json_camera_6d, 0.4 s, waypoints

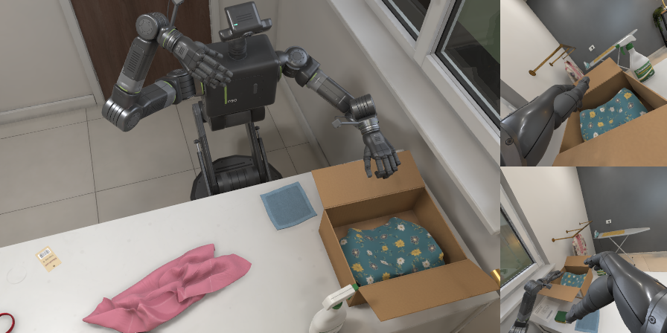R -75 -281 1267, 83 27 50, 24 63 -74, 96, tips 15 -12 123, 21 106 124, 4 106 125, -13 107 122, -28 104 102. L 395 30 1432, 12 89 45, -28 -40 87, 0, tips 64 -95 79, 23 -66 97, 5 -69 102, -13 -63 97, -30 -57 84. Camera 1401, 0 -61 -80
{"right": {"position": [-0.075, -0.281, 1.267], "rotation": [0.509, -0.731, -0.453, 0.244, 0.628, -0.739], "gripper": 0.096, "thumb": [0.015, -0.012, 0.123], "index": [0.021, 0.106, 0.124], "middle": [0.004, 0.106, 0.125], "ring": [-0.013, 0.107, 0.122], "little": [-0.028, 0.104, 0.102]}, "left": {"position": [0.395, 0.030, 1.432], "rotation": [-0.951, 0.234, -0.203, -0.285, -0.399, 0.871], "gripper": 0.000, "thumb": [0.064, -0.095, 0.079], "index": [0.023, -0.066, 0.097], "middle": [0.005, -0.069, 0.102], "ring": [-0.013, -0.063, 0.097], "little": [-0.030, -0.057, 0.084]}}

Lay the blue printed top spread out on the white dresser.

{"right": {"position": [-0.075, -0.282, 1.267], "rotation": [0.509, -0.732, -0.453, 0.245, 0.628, -0.739], "gripper": 0.096, "thumb": [0.015, -0.012, 0.123], "index": [0.021, 0.106, 0.124], "middle": [0.004, 0.106, 0.125], "ring": [-0.013, 0.107, 0.122], "little": [-0.028, 0.104, 0.102]}, "left": {"position": [0.428, 0.119, 1.388], "rotation": [-0.922, 0.335, -0.195, -0.361, -0.556, 0.749], "gripper": 0.000, "thumb": [0.064, -0.095, 0.079], "index": [0.022, -0.067, 0.097], "middle": [0.005, -0.068, 0.102], "ring": [-0.013, -0.063, 0.097], "little": [-0.030, -0.057, 0.084]}}
